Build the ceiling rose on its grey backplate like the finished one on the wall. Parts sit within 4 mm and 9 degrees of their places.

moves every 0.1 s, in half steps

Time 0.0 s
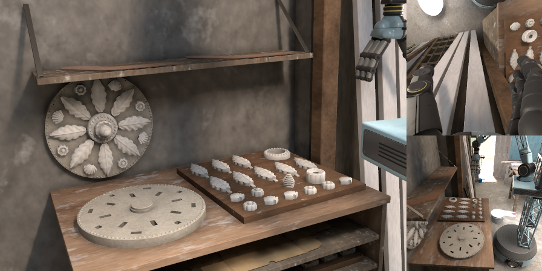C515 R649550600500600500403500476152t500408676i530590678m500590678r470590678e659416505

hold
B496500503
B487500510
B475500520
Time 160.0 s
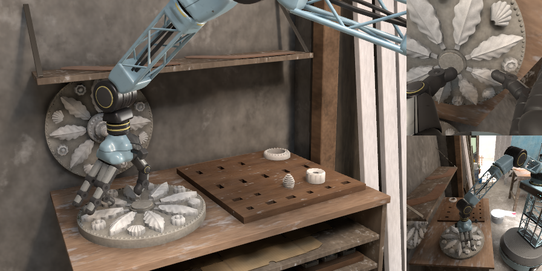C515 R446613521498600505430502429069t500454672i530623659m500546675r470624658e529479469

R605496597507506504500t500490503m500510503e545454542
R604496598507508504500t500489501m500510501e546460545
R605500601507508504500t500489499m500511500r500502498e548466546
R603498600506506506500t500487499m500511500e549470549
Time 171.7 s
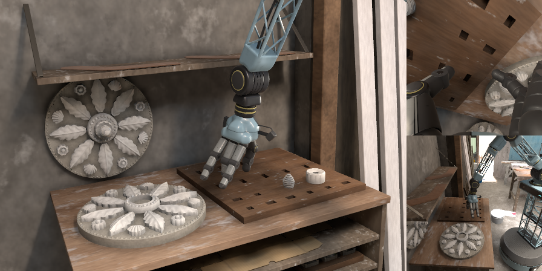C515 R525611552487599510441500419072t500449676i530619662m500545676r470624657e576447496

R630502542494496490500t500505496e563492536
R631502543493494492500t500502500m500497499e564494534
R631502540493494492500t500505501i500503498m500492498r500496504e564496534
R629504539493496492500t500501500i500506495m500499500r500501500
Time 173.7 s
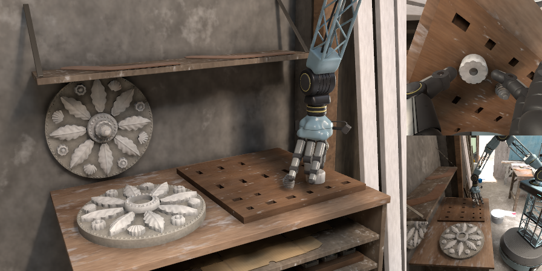C515 R584620570500600500448500415066t500454672i530621660m500543673r470624658e604451515

R502516501t500502497m500498497
R500510500t500505492i500504496m500495492
R501506498t500508487m500492487
Rt500507491m500496493
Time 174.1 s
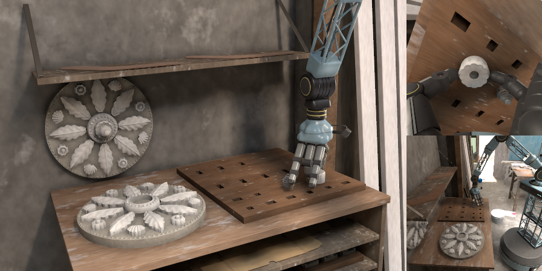C515 R584623570500600500448500415056t500459665i530620661m500538666r470624658e604453516

Rt500501499m500500501
Rt500499507i500504497m500496503r500499500
Rt500501507i500499500m500489500r500496504
R500496500t500504504i500495504m500487498r500492506
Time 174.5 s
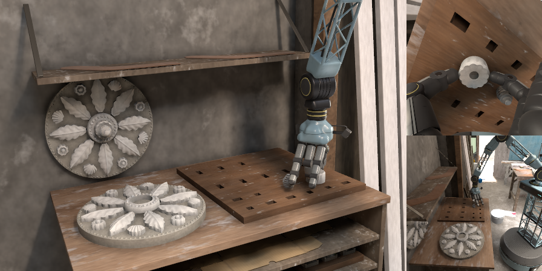C515 R584623570500600500448500415054t500459667i530621660m500537666r470620661e604453516

R500490500t500506501i500492506m500490498r500492506
R500482500t500508496i500492506m500490495r500492506
R500474500t500509495i500492506m500491495r500492505
R500468500i500492505r500492505e497480480
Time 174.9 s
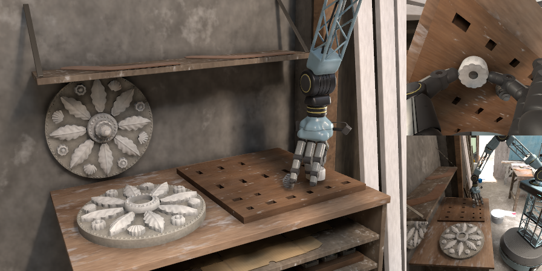C515 R584619570500600500448500415053t500459667i530612667m500535665r470611668e605451515

R500468500i500492505r500492505e497480480
R497478501r500492505e499488488
R500492500t500507498i500494503r500493504
hold
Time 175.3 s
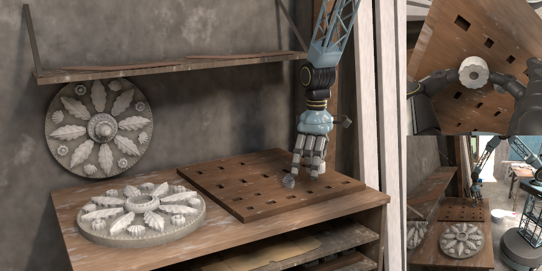C515 R584615570500600500448500415053t500460666i530604672m500536664r470601674e605448512

Ri500495502
R498496499i500495502m500491497r500498501
R492486498i500495502
R482476495
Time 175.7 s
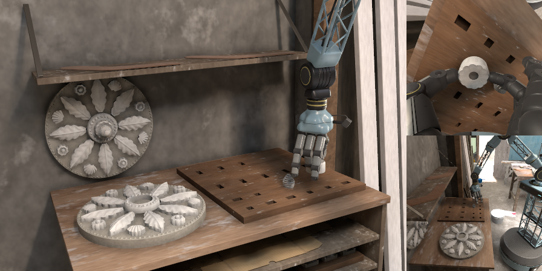C515 R583614570500600500448500415053t500460666i530597675m500536664r470599675e604448511

R456470485
R428472478501504498500
R396480470
R375486463498504499500
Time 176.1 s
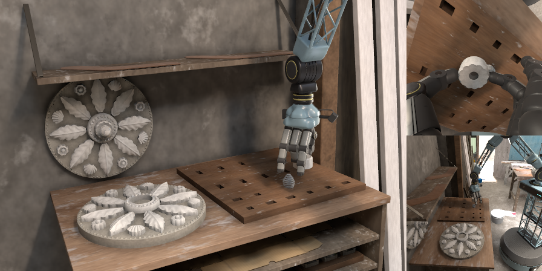C515 R570609566501600500447501415053t500460666i530595676m500536664r470598675e597445506

R367490461500506500500
R366496458500506500500
R363498459500506500500e415516464
R365500460500506500500
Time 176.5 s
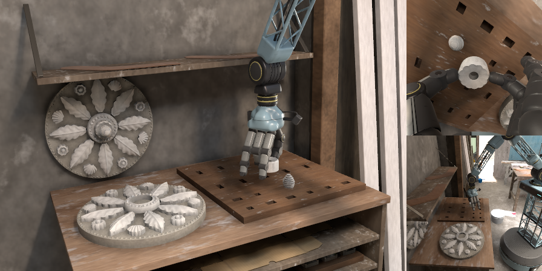C515 R542608557501600500443500418053t500460666i530595676m500536664r470598675e580447499

R363500459500504500500
R364502457500504500500
R363504459500506500500
R365504460500506500500
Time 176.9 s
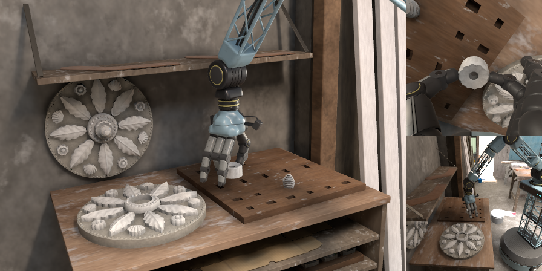C515 R514608549502600500440501420053t500460666i530595676m500536664r470598675e564453492

R365504460502506501500
R365504460501504503500e428544464
R365504460499504502500m500491498r500499500e430548465
R368506459500506500500e433554469
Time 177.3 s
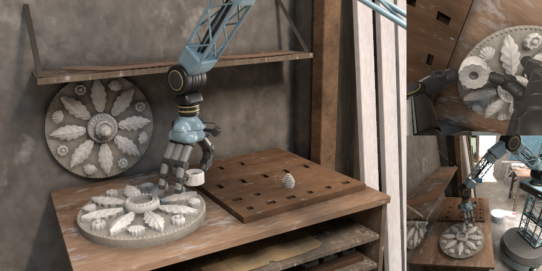C515 R486609540502600499437501422053t500460666i530595676m500536664r470598675e549462485

R369506462502506501500e435560470
R373508462502506501500r500498501
R389508466
R410510473
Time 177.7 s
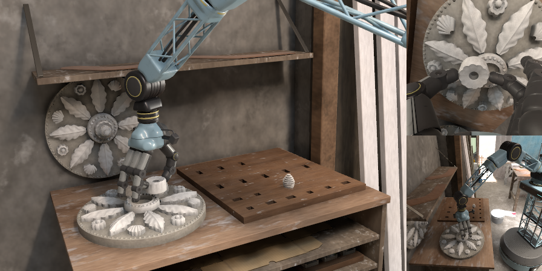C515 R460611532503600500434502425053t500460666i530595676m500536664r470596676e537475479

R445512484499502502500
R471514491
R491510500
R498502499
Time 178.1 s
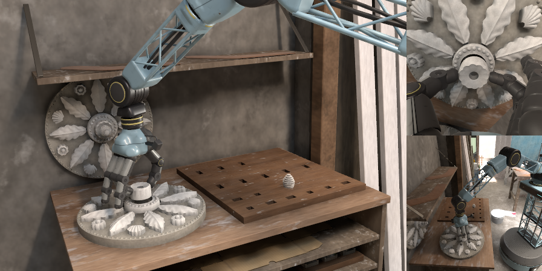C515 R452614530502600499433501426053t500460666i530595676m500536664r470595676e533482478

hold
R502498501
hold
hold
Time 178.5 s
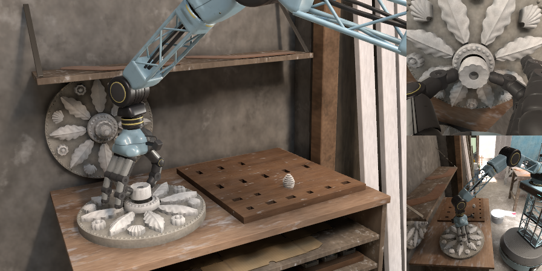C515 R452613530502600499433501426053t500460666i530595676m500536664r470595676e533482478

R502500501
hold
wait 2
R502502501t500506498i500499501m500493499r500499500
R502506501502502501500t500505499m500494499
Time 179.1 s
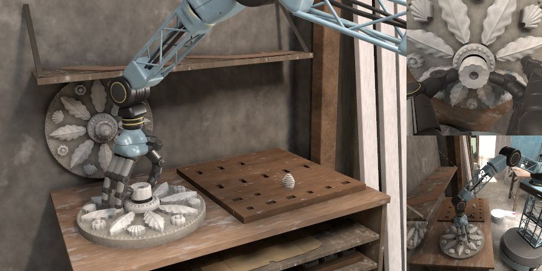C515 R452614530502600499433501426053t500460666i530595676m500536664r470595676e533482478

R502510501t500504499m500495499
R501510498t500503499r500501499
R501512498i500501499r500502499
R500514500i500503498m500496499r500504498
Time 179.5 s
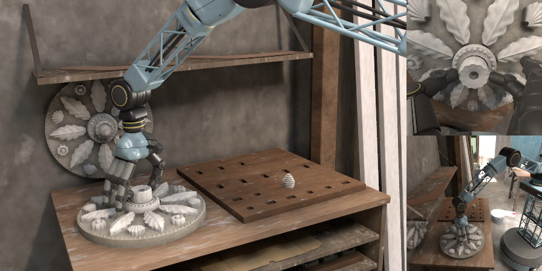C515 R452616530501600500432501426054t500460666i530595677m500536665r470595676e532482478

R500516500t500503499i500505498r500505498
R500514500i500505497r500505498
Ri500505498r500504498
Ri500504498r500503498
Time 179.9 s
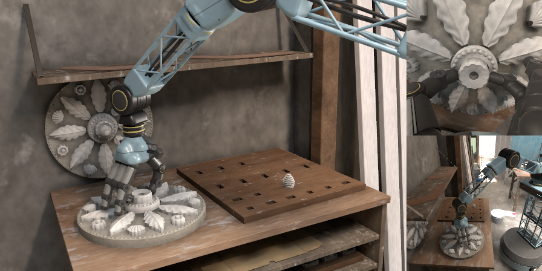C515 R452619530501600500432501426054t500460666i530600674m500537665r470600674e532484478

Rr500503498
hold
Rt500502499i500501499m500497499
R502498501t500501500i500501500m500499500r500499500
R502494501t500500501i500499500m500500501r500499501
Rt500500501i500499501m500501501
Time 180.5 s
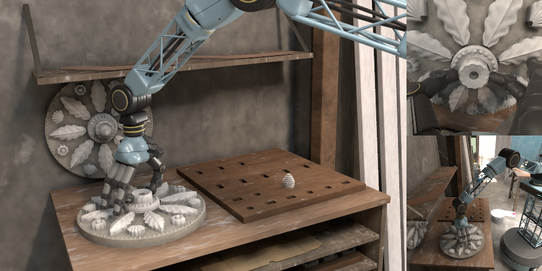C515 R452618530501600500432501426055t500459666i530603672m500537665r470602672e532484478

R500494500t500499502m500501502
R500484500t500499502m500501502
R504468502t500499502m500500502
R513460505t500499500i500507495m500501502r500507496
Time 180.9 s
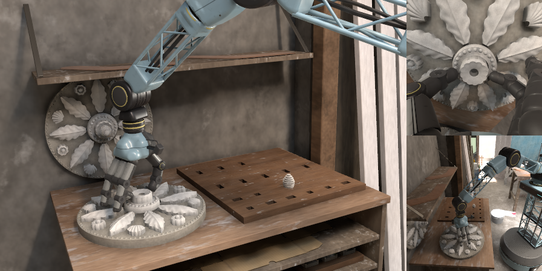C515 R452615530501600500432501426058t500457668i530602673m500539668r470602673e533481478

R528462508500502500500t500500499i500513491r500515491
R557470517i500515490r500516489
R589478525500502500500t500500498i500514490r500513490
R618484533500502500500i500510492r500505495e553432515
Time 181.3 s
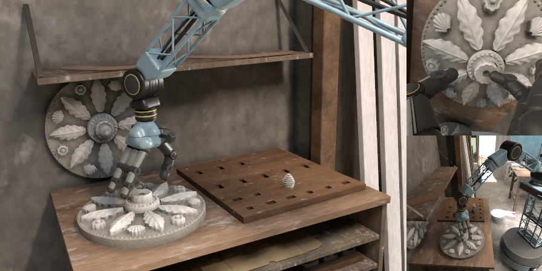C515 R463609533501600500432501427059t500457668i530618663m500540669r470616665e539471479

R631490535t500502496i500507494m500499497r500509492e558434519
R637498536500504500500t500505493m500496493e559442525
R636504538t500505493m500496492
R638508539498504499500m500495494
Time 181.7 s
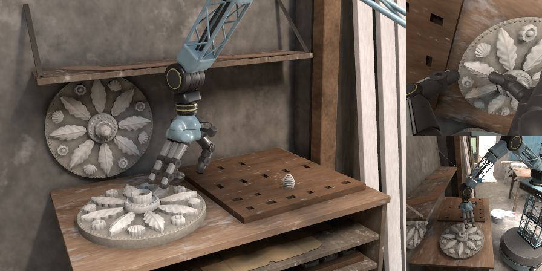C515 R491608541500600501430501428051t500462661i530624657m500536663r470620661e552458484

R638508539t500501497m500495497
R639508540498504499500t500501498
R639508540t500501499
R638510539501504498500t500503500m500499500e562478533
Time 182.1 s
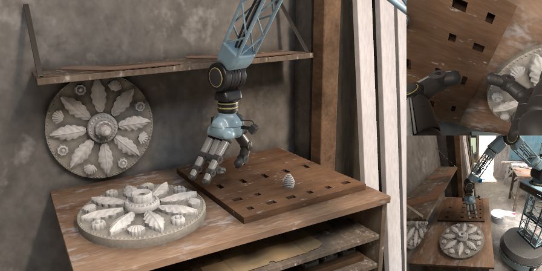C515 R519610549500600500429500430045t500464657i530624657m500532660r470621661e566452492

R638512539t500499503m500499500e560482532
R636514538500502500500t500501502i500498502m500495499r500502498e564486536
R632514536500504500500t500501500i500500499m500500501r500504496
R616516532t500501499i500499500m500499500r500504496
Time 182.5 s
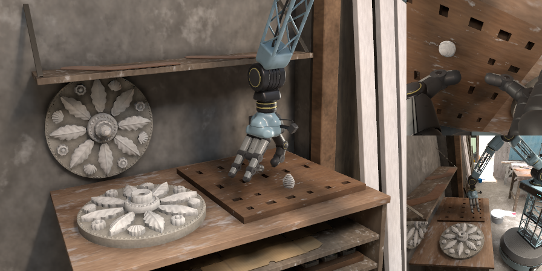C515 R547612558500600501427500431041t500464659i530623658m500529660r470620661e580448500

R592516524t500503498i500497502m500496499r500502498
R558518515t500501500i500502499m500501500r500505495
R530518507t500501500i500502499r500503497
R508512502r500503497
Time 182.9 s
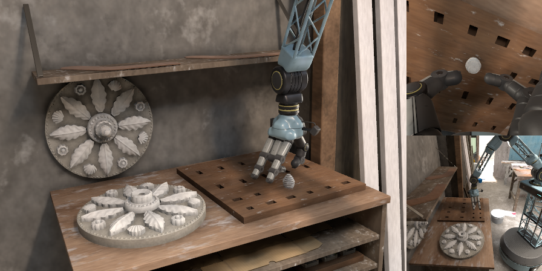C515 R561616561500600500427500432040t500466658i530625657m500529660r470619662e587449505

R502504501500502500500
Rm500501500r500503497
hold
Rr500505496
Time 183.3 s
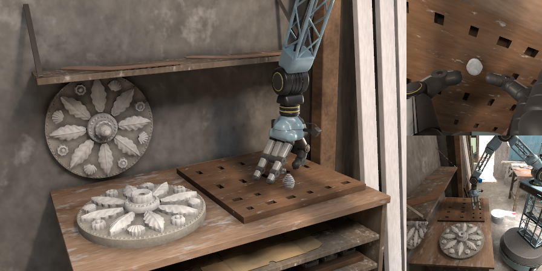C515 R561617562500600500426500432041t500466658i530625657m500531660r470616665e587449506

hold
R498500499r500505496
R496500498r500505496
Rr500504496
